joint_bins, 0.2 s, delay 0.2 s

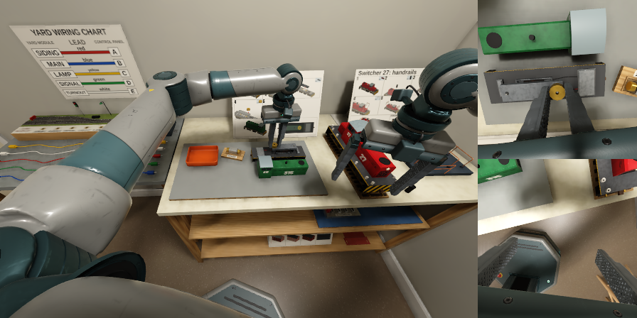R joints 99 44 -84 124 -77 97 -100, 486 -193 193, 0 0 -100, 0 -100 0, 128. L joints 89 19 -88 81 88 -91 -91, 676 64 88, 0 0 -100, -45 89 0, 24. Torso joints 633. Camera 132 26 558, 64 23 -73, 33 -94 0

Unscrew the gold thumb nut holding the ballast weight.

127 128 128 128 127 128 128 255 126 127 131 127 126 126 212 0 129
